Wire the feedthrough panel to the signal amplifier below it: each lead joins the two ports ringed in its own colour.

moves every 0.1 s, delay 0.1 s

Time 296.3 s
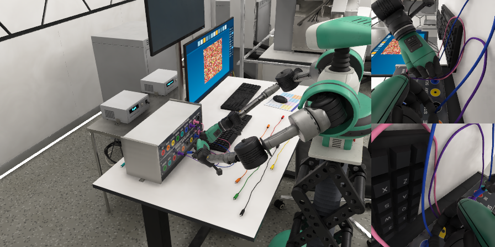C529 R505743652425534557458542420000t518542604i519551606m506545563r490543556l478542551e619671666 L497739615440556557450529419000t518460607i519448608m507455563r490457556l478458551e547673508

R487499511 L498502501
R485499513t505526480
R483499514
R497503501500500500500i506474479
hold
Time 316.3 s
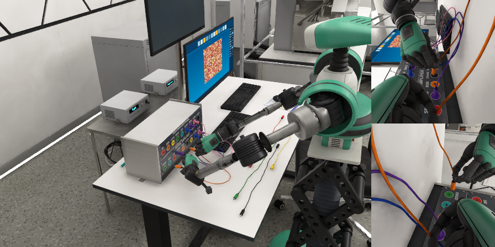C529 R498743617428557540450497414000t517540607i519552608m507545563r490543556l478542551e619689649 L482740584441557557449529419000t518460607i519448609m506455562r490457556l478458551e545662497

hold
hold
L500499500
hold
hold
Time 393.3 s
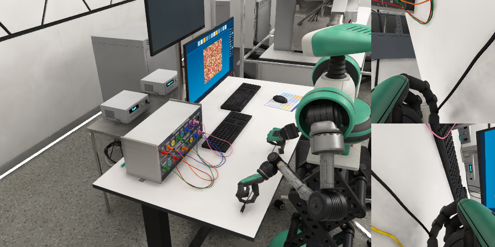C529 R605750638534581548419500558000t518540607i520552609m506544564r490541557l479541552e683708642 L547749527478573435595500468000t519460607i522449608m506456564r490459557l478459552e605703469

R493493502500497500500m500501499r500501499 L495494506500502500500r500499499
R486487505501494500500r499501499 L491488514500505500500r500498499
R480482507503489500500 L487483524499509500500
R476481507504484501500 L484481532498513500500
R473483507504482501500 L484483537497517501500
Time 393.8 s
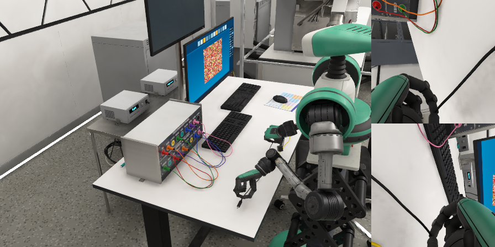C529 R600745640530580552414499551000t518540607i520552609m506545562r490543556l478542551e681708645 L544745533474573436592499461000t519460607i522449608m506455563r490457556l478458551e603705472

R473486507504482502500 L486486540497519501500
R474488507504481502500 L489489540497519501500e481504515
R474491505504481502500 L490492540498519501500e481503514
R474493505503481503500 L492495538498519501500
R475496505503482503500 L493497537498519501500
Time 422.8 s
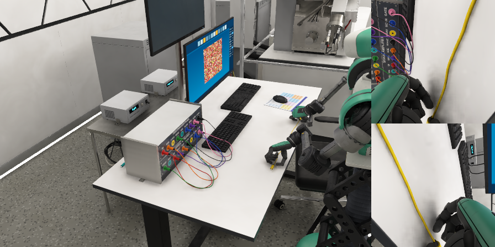C529 R655758711528581552412500547008t517530606i518564608m506543574r490540566l479539559e720654674 L594756603466573441587501451008t518469606i518436608m506457574r490460566l479461559e616705536

hold
R500501500t500503500i500496500 Lt500497500i500504500
Rt500504500i500495500 Lt500496500i501505500
hold
Rt500503500i500495500 Li501505500
Ri500495500 Lt500498500
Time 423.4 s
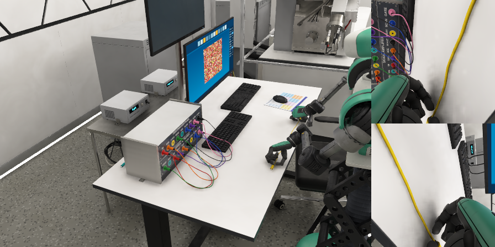C529 R655758711528581552412500547002t517534606i518560608m506543574r490540566l479539559e720654674 L594756603466573441587500451002t518466606i518440608m506457574r490460566l479461559e616705537

Rt500502500 Li500505500
Rt500502500i500495500 Lt500498500i500505500
Rt500502500 Lt500498500
Rt500503500i500496500 Lt500497500i501505500
Rt500503500i500496500
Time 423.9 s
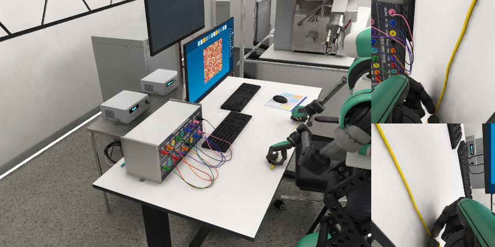C529 R655758711528581552412500547000t517537606i519554608m506543574r490540566l479539559e720654674 L594756603466573441587501451000t518463606i519446608m506457574r490460566l479461559e616705537

Rt500504500i500496500 Lt500496500i501505499
Rt500504500i500496500
Rt500505500i501495499 Lt499496500i500505499
Rt500502499i500498499 Lt500500499i500501499
Rt501505497i501495497m500500499r500500499l500500499 Lt500496497i501504497m500500499r500500499
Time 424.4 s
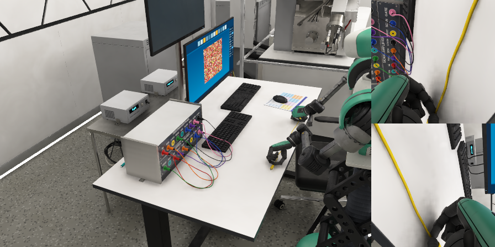C529 R655758711528581552412500547000t517539608i519553609m506543574r490540566l479539559e720654674 L594756603466573441587501451000t518461607i519448609m506457574r490460566l479461559e616705537

Rt502508495i502492495m500500497r500500497l500500497 Lt501493495i502507495m500500497r500500497l501500498
Rt502510494i502491494 Lt501491495i502509495
Ri501491495m500500497r500500497 Lm500500497r500500497l501499497
R501502499m500500497r500500497l501501498 L500501500m500500497r500500497l501500497
R501500499m500500497l501501498 L499498500t501492496m500500497
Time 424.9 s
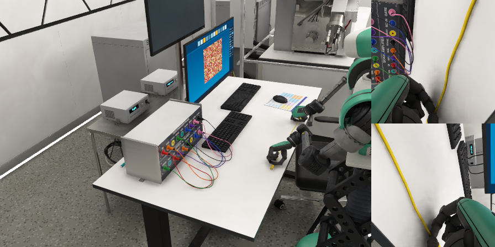C529 R655758711528581552412500547000t518540607i521552608m506544570r490540563l479539556e720654674 L594756603466573441587501451000t518460606i519448607m506457571r490460562l479461557e616705537

R501497499t500509495m500500497r500500497l501501498 L499495500m500500497r500500497l500500498
R501492499m500500497r500500497l500500498 L500490500i502508496m500500497r500500497l500500498
R500487500m500500497l500500498 L500486500t501494497i501505497m500500497l500500498e490494501
R500483500t500506496i499494496m500500497r500501497l500500498 L500483500t501496498i501504498m500500497r499499498l500499498e486492502
R500484500t499505497i498496497m500501498l500501498 L500484500m500499498l500499499e490493501
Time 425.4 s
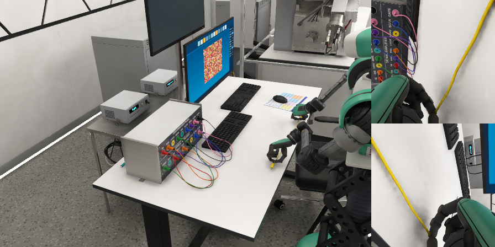C529 R655754711528581552412500547000t519539607i521552608m507544566r490540559l479540553e721651674 L594752603466573441587501451000t517461607i519449608m507457566r491460558l479461553e614704536

R500490500r500502499l500501499 L500490499r499498500l500499500
R500496500 Lt500496498r500498500l500499500
Rt501505497m500500501l500500501
Ri501495498
hold
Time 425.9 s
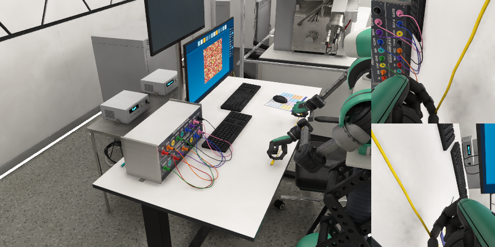C529 R655751711528581552412500547000t517539607i519552608m507544564r490542557l478541552e722648674 L594748603466573441587500451000t518461607i520449608m507456565r490458558l478459552e611702537

L500500500
hold
hold
R492494497500499500500 L494495500500501500500
R483489494500497500500 L487491501500503501500
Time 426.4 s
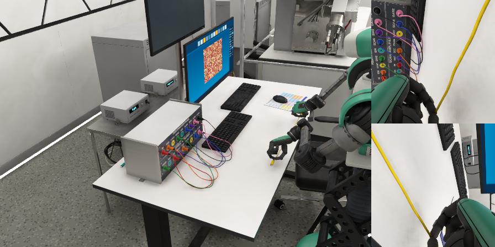C529 R655750711528581552412501547000t517539607i519552608m507544565r490542557l478541552e722648674 L594748603466573441587500451000t518461607i520449608m507456565r490458558l478459552e611702537

R473484489501494500500 L480487500500507501500m500500501
R467483485502492499500 L475485499500510502500
R461483480502490499500 L469484497500512503500
R459486477502489499500 L468486496500513503500
R473491484502493500500 L479492497501509502500
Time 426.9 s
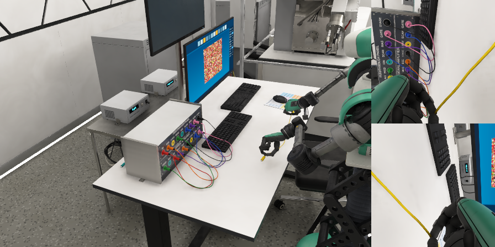C529 R639742704521579557406500535000t517539607i519552608m507544565r490542557l478541552e720650675 L581741603455572447578503438000t518461607i520449608m507456565r490458558l478459552e603699531

R490496493 L492497499t501495497i501505497m500500499
Lt500496498i500504498
hold
hold
Lm500500501
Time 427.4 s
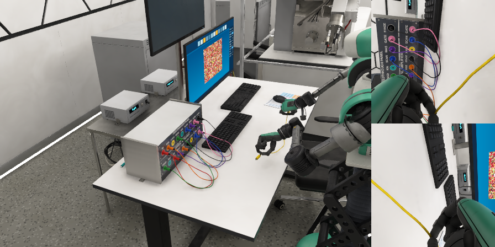C529 R634741701519578559405500531000t517539607i519552608m507544565r490542557l478541552e718653675 L577740603451571450574505433000t517461607i519449608m507456565r490458558l478459552e600698527

L500500499
R500500500 L500500499
hold
hold
hold
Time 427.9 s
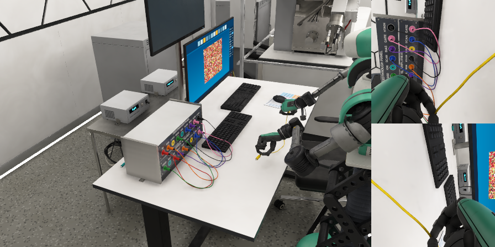C529 R634741701519578559405500531000t517539607i519552608m507544565r490542557l478541552e718653675 L577740603451571450575505434000t517461607i519449608m507456565r490458558l478459552e600698527

R501500499 L501500499 B501500500
R503500498 L503500498 B503500500
R505500498 L505500497 B505500500
R506499497 L506500497 B507500500
R507500496 L508500496 B509500500
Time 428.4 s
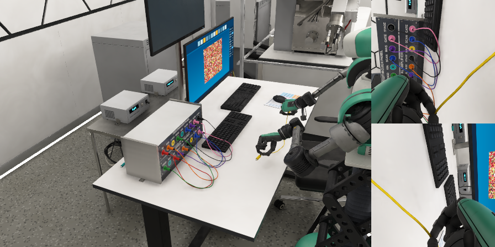C529 R634741701519578559405500531000t517539607i519552608m507544565r490542557l478541552e718653675 L577740602451571450575505434000t517461607i519449608m507456565r490458558l478459552e599698527

R509500495 L510500495 B511499500
R511500495 L511500495e499501498 B513499500
R513500494 L512500495499500500500 B514499500
R513501493 L513500494 B515500500
R513499493 L514500493 B515500500
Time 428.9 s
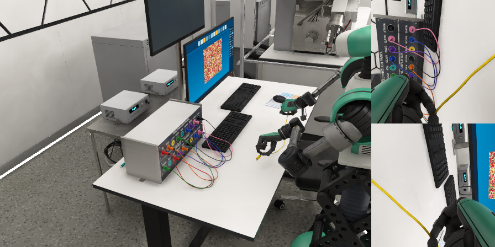C529 R634741701519579559405500531000t517539607i519552608m507544565r490542557l478541552e714649678 L577740603451571450574504433000t517461607i519449608m507456565r490458558l478459552e594699529

R514499492 L514499492 B516500500
R515500492 L515499492 B517499500
R515500493 L515500493 B517499500
R514500494 L514501494 B516499500
R515500493 L514500493 B515500500
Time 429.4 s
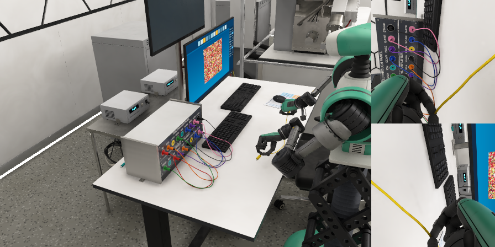C529 R634741701519579559405500531000t517539607i519552608m507544565r490542557l478541552e709644681 L577740603451571450574504433000t517461607i519449608m507456565r490458558l478459552e588701531

R514500492 L514499492 B515500500
R512499493 L513499493e509507495 B514500500
R511499494500499500500 L511500494e515512493 B512499500
R510500496 L510500496e517513493 B511499500
R509500497 L509500497e514510494 B509500500
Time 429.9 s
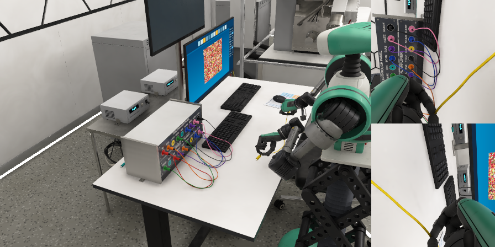C529 R634741701518578559405500530000t517539607i519552608m507544565r490542557l478541552e704639683 L577740602451571450575504434000t517461607i519449608m507456565r490458558l478459552e586705532

R507500497 L507499497e510507496 B507500500
R504500497 L505500497e507505497 B505500500
R503499497
R501499499
hold
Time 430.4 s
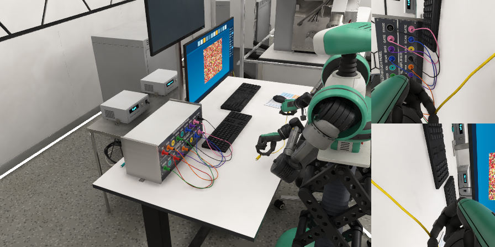C529 R634741701518579559405500530000t517539607i519552608m507544565r490542557l478541552e702637684 L577740602451571450575504433000t517461607i519449608m507456565r490458558l478459552e587708531

hold
hold
hold
hold
hold
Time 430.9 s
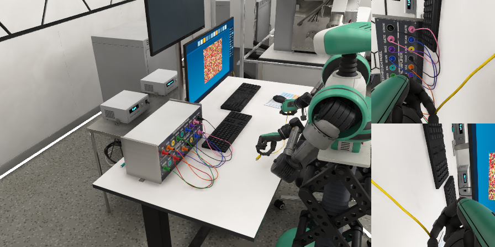C529 R634741701518579559405500530000t517539607i519552608m507544565r490542557l478541552e702637684 L577740602451571450575504433000t517461607i519449608m507456565r490458558l478459552e587708531

hold
hold
hold
R491497497500499500500 L493498500500502500500
R482495494501497500500 L485495501500504501500
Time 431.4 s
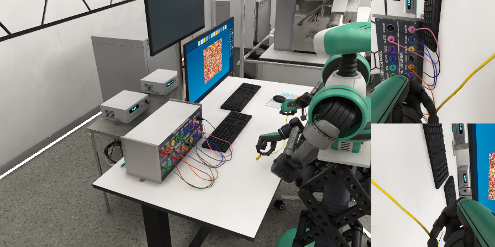C529 R634741701518579559405500530000t517539607i519552608m507544565r490542557l478541552e702637684 L577740602451571450574504433000t517461607i519449608m507456565r490458558l478459552e587708531

R472494488501494500500 L477494500500507502500
R465493483502492500500 L472494498501510502500
R459494477502489499500 L468494495501512502500
R456495472503487500500 L466495492501514503500
R456496469503486500500 L466497491501516503500t501495497i501505497m500500499
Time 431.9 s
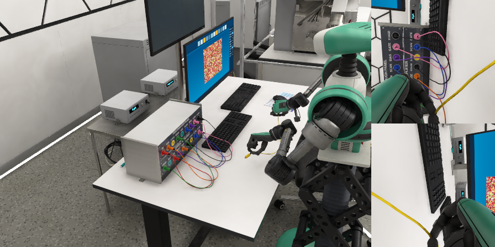C529 R616738693510577563401500516000t517539607i519552608m507544565r490542557l478541552e699646686 L563737602441570459562507422000t517461607i519449608m507456565r490458558l478459552e580705523

R457497468503485500500 L468498490502516503500t501494497r500499499
R458498467503484501500 L470499488502515503500t501493496i501506496m500499498l500499499e483478462
R459500466503483501500i501495497 L472500487502515503500t501492496i501507496r500499498
R461501465503483501500t501507497i501494497m500500499 L472501487502516503500t501493496i501506496
R461501464504483501500t501507496i501494496r499501499l500500499 L472502487502516503500t501494497i501505497m500500499l500500499
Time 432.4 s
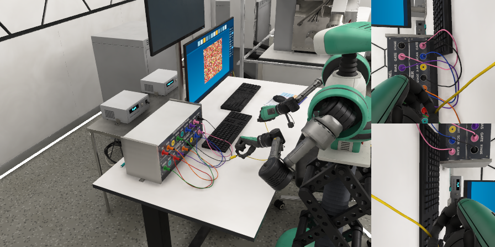C529 R593737677491573568401499488000t517539607i519552608m507544565r490542557l478541552e690664686 L547736598428567480538513408000t517461607i519449608m507455563r490457556l478458552e570695505

R461501464504482502500t501508496i501493496 L473502487502516502500t501493496i501506496
R462502464503482502500t501507496i501494496m500501499e475523494 L474502487503516502500t501492496i502507496
R462502464503482502500t501508496i501493496r500501499 L474502488503515502500t501492495i502508495
R461502464503482502500t501509495i502492495 L473502489503515502500t501491495
R461502466502482502500t501510494m500500499 L472502492503516502500t500494496i499505496
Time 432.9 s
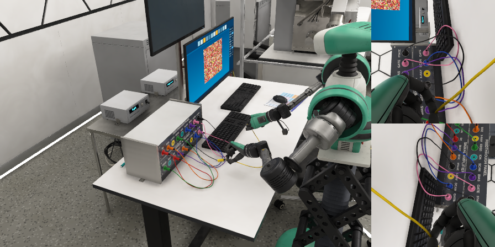C529 R571737658467567566410498457000t517539607i519552608m507545563r490543556l478541551e678678683 L532737592423564503510518402000t518460607i520449608m507455563r490457556l478458551e568683487

R459502468502482503500 L472502493503516501500t501494497i501505497
R458503470502483503500 L471502495503516501500t501495497i501504497m500500501l501500501
R456504472502483503500 L469502497503516501500i501505497
R454504475501483503500 L469503499503516501500r500500501
R453504478501484502500e461500491 L469502502503516501500t501494497
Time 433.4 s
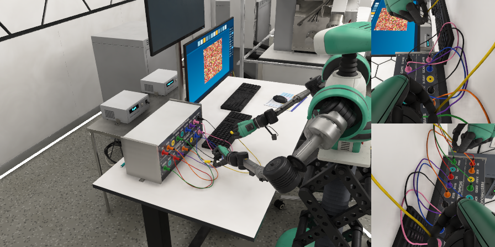C529 R548738642445562556427497432000t517539607i519552608m507545563r490543556l478541551e662687678 L516738591426560528482523404000t517460607i519449608m507455563r490457556l478458551e569677480

R451504484501485502500e459496491 L468504503503516500500i501506496
R450505489501486503500e459494489 L466504504503515500500t501493496i501507496m500500499r499500499
R451507495500487503500e460491487 L465504506503514500500t502492495i502507495l500500499e503529534
R453506501500488502500e461487486 L466501510504513500500t501493496i501507496
R459505507500491501500e465485487 L472502510503510500500t501492496
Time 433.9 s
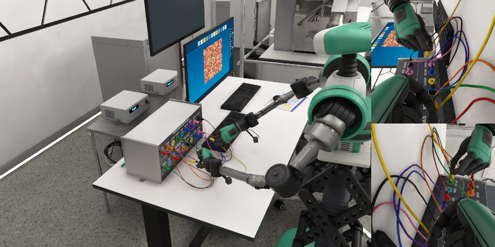C529 R522741634430558541447496415000t517539607i519552608m507545563r490543556l478541551e641685672 L499740595436558551457528414000t518460606i521449608m507455563r490457556l478458551e573691490

R466504510500494501500 L476500510502507500500t500493496
R476503510 L482501508t501495497i501504497
R483501508 L487499506t501496498m500500501r500500501l500500501
R492500505t501508495 L494500503m500500502
Rt501506497i501495497
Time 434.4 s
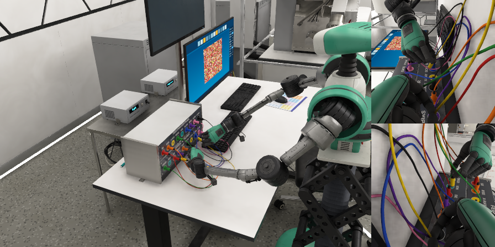C529 R507743638426557536454496412000t517539607i519552608m507545563r490543556l478541551e627680666 L489740599441556557450530419000t517460607i519449608m507455563r490457556l478458551e568692506

Rt501505497m500500501 Lr500501501l501501501
R500500500r500499501l501500501
Rm500499502
hold
Rr500500501
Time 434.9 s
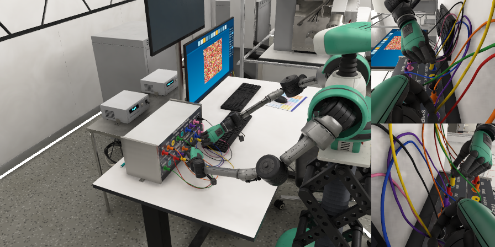C529 R507743638426557536453496412000t517539607i519552608m507544564r490542557l478541552e626679666 L489740599440556557450530419000t517460607i519449608m507455564r490458557l478459552e568692507

Rm500500501 Lm500501501
R501500500 L500499500
R501500499500499500500
L500499500
L501499500
hold
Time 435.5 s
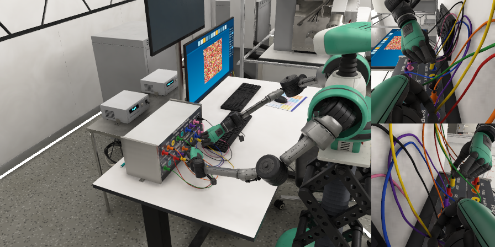C529 R507743638426557535454496411000t517539607i519552608m507544565r490542558l478541552e626679666 L489740599440556557450530419000t517460607i519449608m507456565r490458558l478459552e568692507

hold
hold
hold
R500502497
R498505495
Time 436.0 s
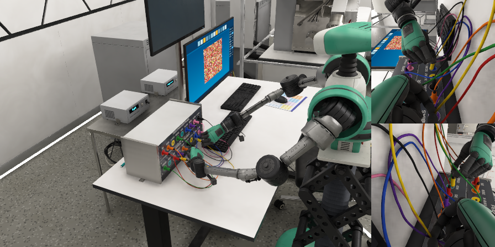C529 R507743638426557535454496411000t517539607i519552608m507544565r490542558l478541552e626679666 L489740599440556557450530419000t517460607i519449608m507456565r490458558l478459552e568692506

R497505495
R496503497
R497502498
hold
hold
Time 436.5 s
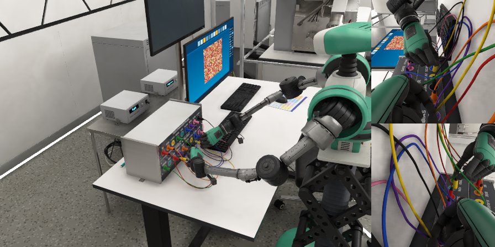C529 R506745636426557535454496411000t517539607i519552608m507544565r490542558l478541552e624681663 L489740599440556557450530419000t517460607i519449608m507456565r490458558l478459552e568692506

hold
hold
hold
R497499500
R493498499
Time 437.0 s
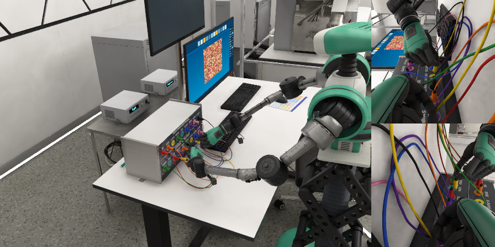C529 R506745636426557535454496411000t517539607i519552608m507544565r490542558l478541552e624681663 L489740599440556557450530419000t517460607i519449608m507456565r490458558l478459552e568692506

R491498499
R492499499
R495500502
R497499504
R498499506
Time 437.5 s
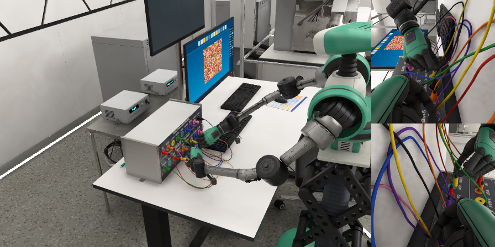C529 R502745637426557535454496411000t517539607i519552608m507544565r490542558l478541552e621679661 L489740599440556557450530419000t517460607i519449608m507456565r490458558l478459552e568692506

R499499506
R499500506
R499500506
hold
Rt501507497m500500499r500500499
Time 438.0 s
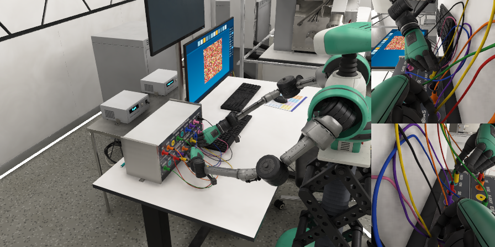C529 R502745639426557535454496411000t517539607i519552608m507544565r490542558l478541552e620678661 L489740599440556557450530419000t517460607i519449608m507456565r490458558l478459552e568692506

R499499502t501507496i501494497m500501499l500500499
Rt501508496i501493496m500501498r500501498
Rt501512493i502490494m500500499r500500499
R499498503t503521486i504482487m500500501r500500501l500500501
R498496504t505529477i506475478
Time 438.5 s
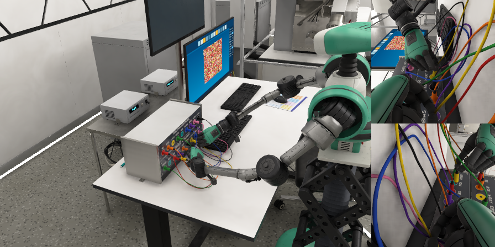C529 R502745639426557535454496411000t517539607i519552608m507545563r490543556l478541551e620678661 L489740599440556557450530419000t517460607i519449608m507456565r490458558l478459552e568692506

R498495505t506530475i507474476m499500500r499500500l501500500
R498495505m500500499
R496496505r500501498
R494497506l500501499
R493498506m500500499
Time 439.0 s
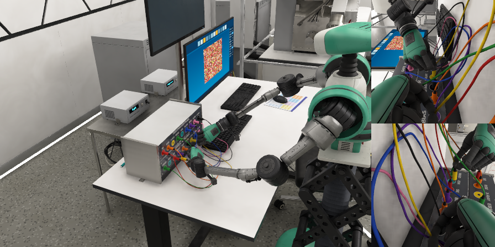C529 R502744641426557535455496411000t518541606i519551607m507545563r490543557l479541551e620677662 L489740599440556557450530419000t517460607i519449608m507456565r490458558l478459552e568692506

R492499507
R491499508
R491499508
R490498510
R489499511t505528476
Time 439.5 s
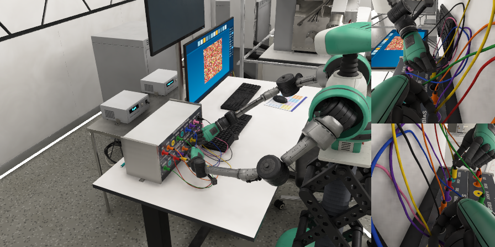C529 R500743641426557535455495411000t518542606i519551606m507545563r490543556l478542551e618676661 L489739599440556557450530419000t517460607i519449608m507456565r490458558l478459552e568692506

R487499513i506474478
R486499514
R484499515t505527478i506474479
R497503501500500499500i506474480
Rt505527480
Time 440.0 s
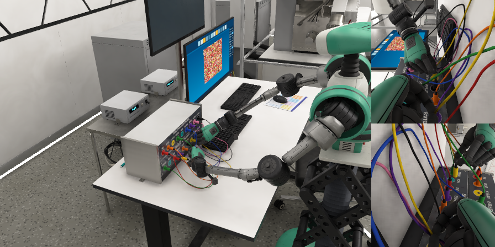C529 R500743642425557534455495411000t519542604i520552605m507545563r490543556l478542551e617675659 L490739599440556557450530419000t517460607i519449608m507456565r490458558l478459552e568692506

Rt505527478i506474479
Rt505527477
hold
hold
R495500504
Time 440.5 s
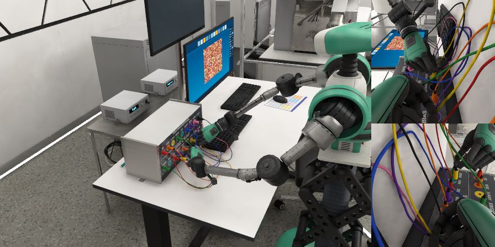C529 R500744641426558534456496410000t518543605i519552606m507545563r490543556l478542551e618675660 L489740599440556557450530419000t517460607i519449608m507456565r490458558l478459552e568692507

R497500502
R502500499
R504500497
Rt505526477
Rt504522481i505476482m500501499r500500499
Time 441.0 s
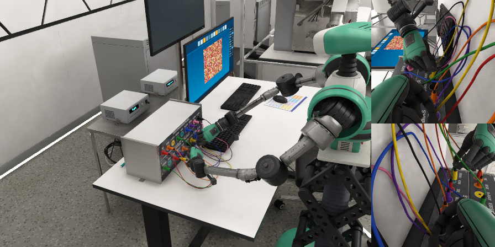C529 R501744641426558534455496411000t518543606i519552607m507545563r490543556l478542551e619676661 L489740600440556557450530419000t517460607i519449608m507456565r490458558l478459552e568692506

R502500497t504523480i506476481
Rt505526477i506474478
Rt506528474i507473475m500500501
Rt505527475i507474476r499500500
Rt503519485i504482485m500498503r500499502l501499502 L501499499
